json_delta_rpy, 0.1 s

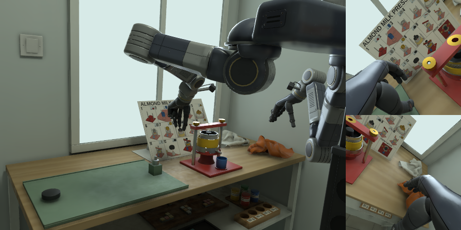R 415 -348 222, 0 0 -100, 100 1 0, 96, tips 15 -12 123, 21 106 124, 4 106 125, -13 107 122, -28 104 102. L 565 92 199, 0 -1 -100, -99 11 0, 44, tips 15 -17 124, 24 -76 125, 6 -77 125, -10 -40 66, -21 -39 60. Base. Camera -409 696 452, 85 -49 -18, -49 -87 6

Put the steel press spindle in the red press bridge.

{"left": {"position": {"x": -1.9, "y": 19.9, "z": -13.2}, "rotation": {"roll": -0.1, "pitch": 0.0, "yaw": 4.7}}}
